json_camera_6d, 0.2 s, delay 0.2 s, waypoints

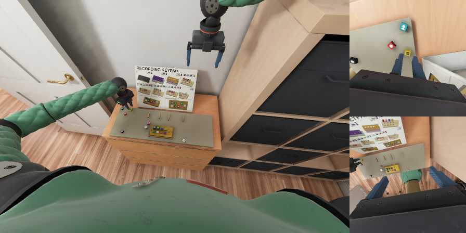R 120 -229 557, 0 55 84, 100 8 -5, 110. L -325 -73 928, 0 54 84, 51 -72 47, 24. Camera 803, 0 -54 -84
{"right": {"position": [0.120, -0.229, 0.557], "rotation": [0.099, -0.834, 0.543, 0.995, 0.083, -0.054], "gripper": 0.110}, "left": {"position": [-0.325, -0.073, 0.928], "rotation": [-0.861, -0.425, 0.279, 0.508, -0.724, 0.467], "gripper": 0.024}}

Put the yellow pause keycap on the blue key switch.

{"right": {"position": [0.120, -0.229, 0.556], "rotation": [0.099, -0.835, 0.542, 0.995, 0.084, -0.052], "gripper": 0.110}, "left": {"position": [-0.331, -0.069, 0.941], "rotation": [-0.857, -0.430, 0.283, 0.515, -0.719, 0.467], "gripper": 0.024}}
